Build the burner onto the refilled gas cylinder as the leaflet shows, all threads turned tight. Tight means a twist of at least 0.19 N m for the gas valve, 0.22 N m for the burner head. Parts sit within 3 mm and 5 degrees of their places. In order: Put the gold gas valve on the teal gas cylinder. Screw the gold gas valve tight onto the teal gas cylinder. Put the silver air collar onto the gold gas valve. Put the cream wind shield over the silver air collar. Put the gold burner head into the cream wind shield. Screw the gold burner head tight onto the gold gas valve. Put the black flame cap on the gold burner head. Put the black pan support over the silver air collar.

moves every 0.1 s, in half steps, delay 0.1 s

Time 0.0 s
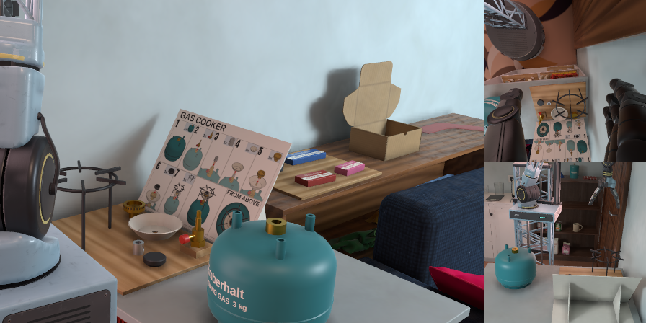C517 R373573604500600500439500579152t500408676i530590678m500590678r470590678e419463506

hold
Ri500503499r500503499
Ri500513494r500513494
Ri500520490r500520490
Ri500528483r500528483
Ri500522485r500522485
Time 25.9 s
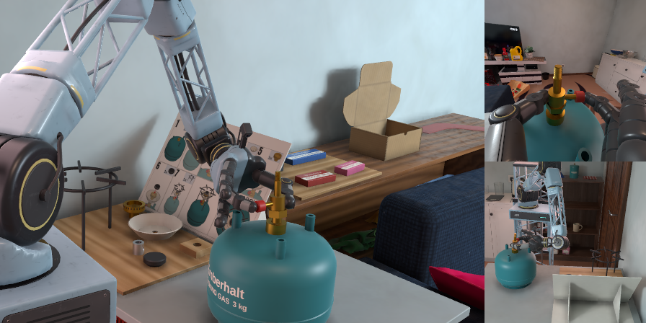C517 R519617561546516413412496452060t500460675i530601674m500543678r470602674e457512560

hold
hold
hold
R500496497
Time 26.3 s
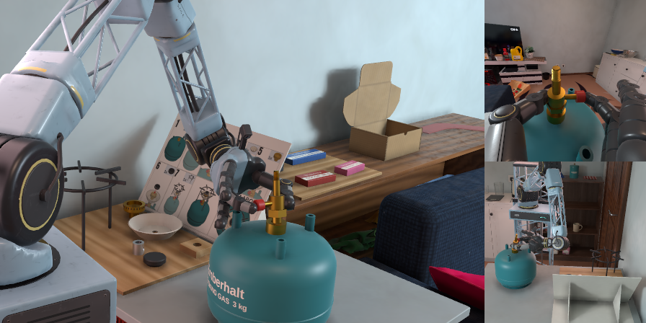C517 R519618562547517413412497452059t500460675i530601674m500543678r470602674e457513560

R500482497
R500468497
R497462500
R498476501
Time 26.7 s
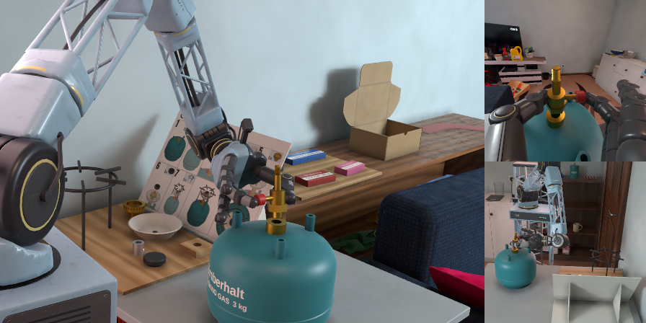C517 R519614561546517413412496452060t500460675i530601674m500543678r470602674e456510559

hold
hold
R500498500
hold
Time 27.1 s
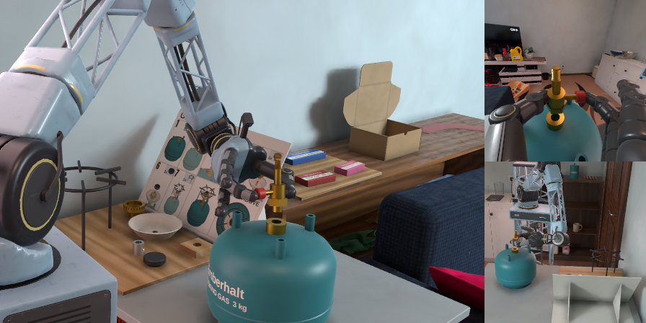C517 R519612562546517413412496452060t500460675i530601674m500543678r470602674e456508558

hold
R502502499491500492500
R503502497482500484500
R503504497478500482500
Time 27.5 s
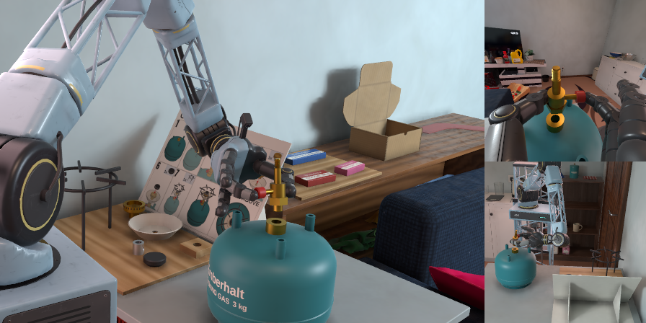C517 R519612561547512412412497453060t500460675i530601674m500543678r470602674e456510558

R502502496480500482500e474548537
R501502494487500487500
hold
hold
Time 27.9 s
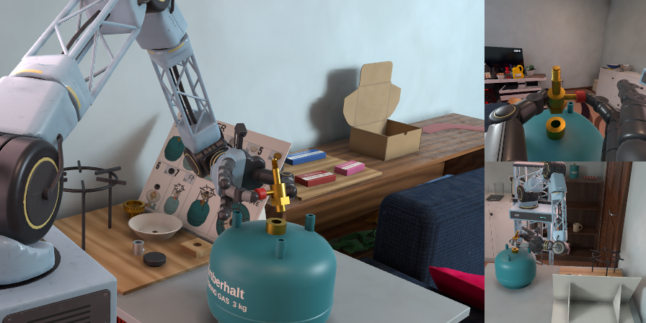C517 R519612561547497412412500453060t500460675i530601674m500543678r470602674e452519565

hold
R500494500513500510500
R502492499527500517500
R503488497535500521500
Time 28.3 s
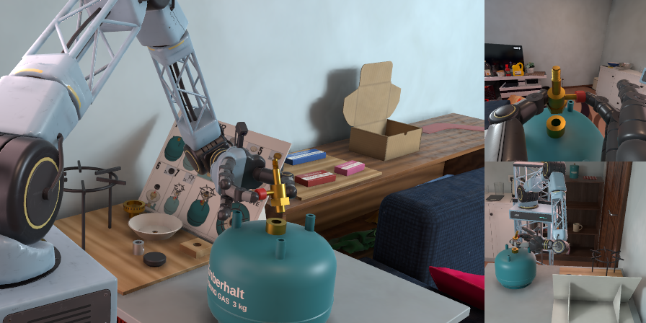C517 R519611561547504412412499453059t500460675i530601674m500543678r470602674e452517564

R502494499532500520500
R501496502521500513500
hold
hold
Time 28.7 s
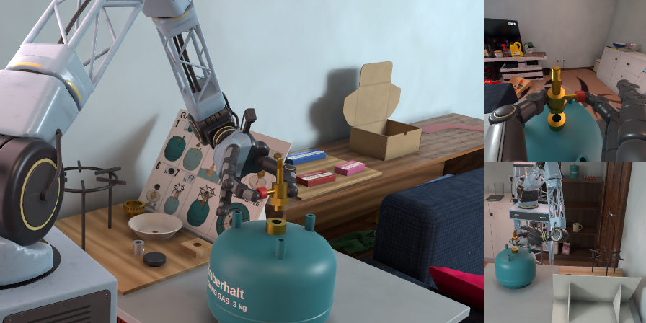C517 R520611561546525415412498452059t500460675i530601674m500543678r470602674e454504555

hold
R499506498505500503500
R499514498511500507500
R499518498514500507500
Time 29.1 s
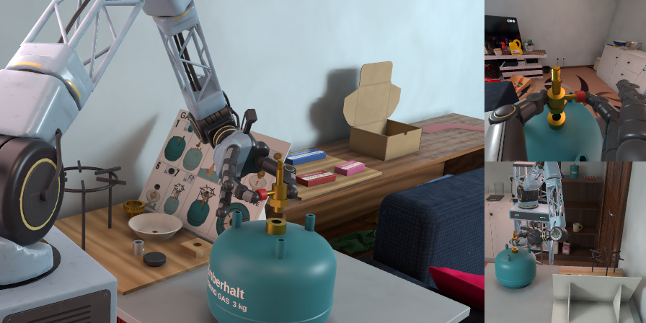C517 R519612561545527415412498452059t500460675i530601674m500543678r470602674e455504554

R500516500512500505500
R500512500
R502508499
hold
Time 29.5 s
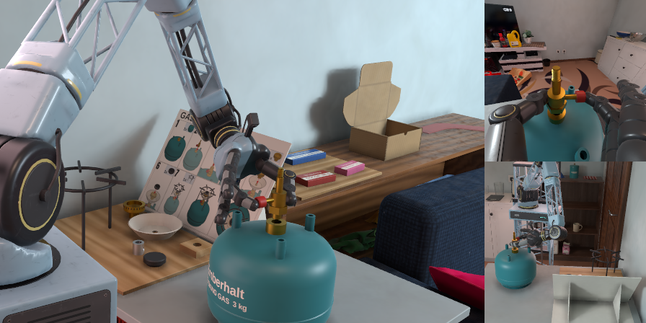C517 R519615561544534417412498452060t500460675i530601674m500543678r470602674e456502552

hold
hold
R500504500
R498508501
R498510501
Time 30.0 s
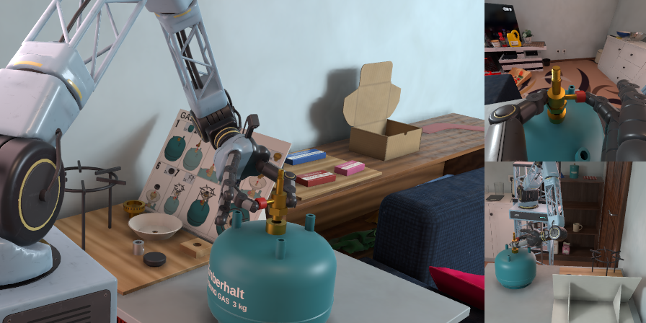C517 R520616561544534417412498452060t500460675i530601674m500543678r470602674e456502553

R500508500
R502508499
R500510500
hold
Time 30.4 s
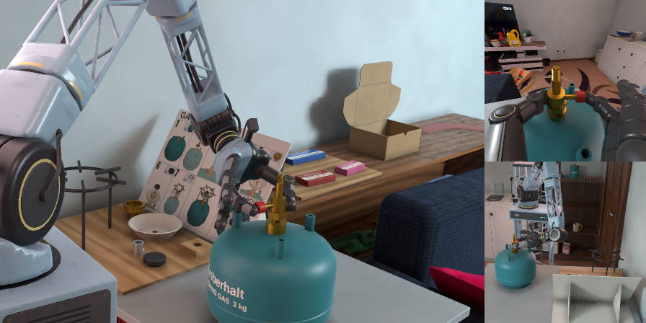C517 R519618561544534417412498452060t500460675i530601674m500543678r470602674e457504554

hold
R500502500t500518496i500499500m500470493r500505497
Rt500506499m500490499r500502499
R500500500t500499500i500501500m500500501r500501500
Ri500501500m500501500r500499501
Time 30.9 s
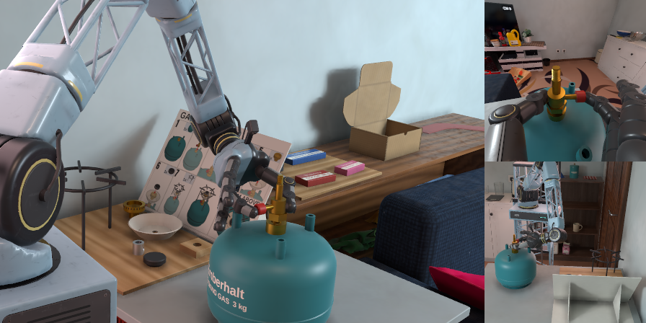C517 R519619561544534417412498452060t500460675i530600674m500543678r470603673e457504554

R498498501t500499500
R497496505m500500499
R491490515t500496500i500504497m500502500r500504498
R488484523t500491500i500511493m500506500r500509494
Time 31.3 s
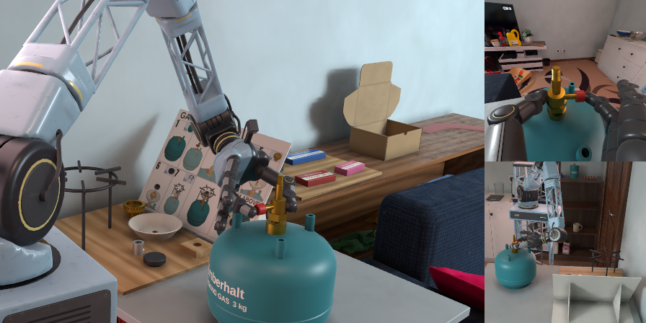C517 R519618561544534417412498452065t500458675i530601674m500546678r470601675e457504554

R484480528t500486500i500513491m500510500r500515490
R484478528t500490500i500514490m500507500r500517487
R486482524t500495500i500513490m500503500r500514489
R490486519i500510492m500498500r500509492
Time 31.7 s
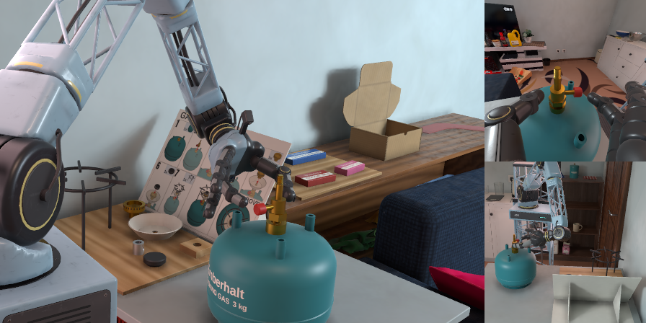C517 R516614567544534417412498452084t500447676i530614666m500554678r470615665e455503554

R495492509i500506495m500498500r500509492
Ri500503497r500505496
R500500500r500505496
Rr500504497
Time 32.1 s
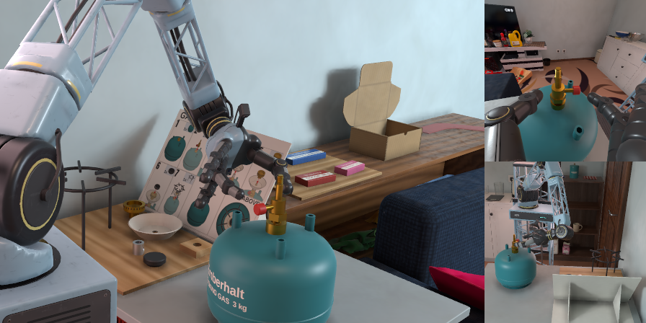C517 R515613569544534417412498452083t500446676i530623658m500553678r470621660e454503554

R500496500501502502500t500502500i500501499m500498500
R502470499514512507500t500506500m500495500
R506440498527522511500t500509500m500492500
R509420495541532515500t500511500m500490500e522422420
